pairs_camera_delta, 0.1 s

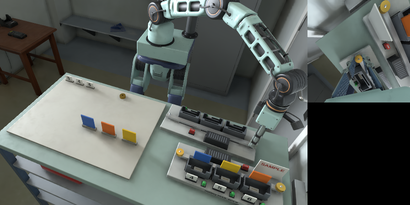R 383 142 843, -4 72 70, -62 53 -58, 26. Base. Camera 1616, 5 -72 -70

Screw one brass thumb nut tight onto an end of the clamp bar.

position x=-1 y=+0 z=-1 rotation rx=+0.0 ry=-2.5 rz=-2.3 grip=-10 | base forward=+0 left=+0 turn_left=+0.0
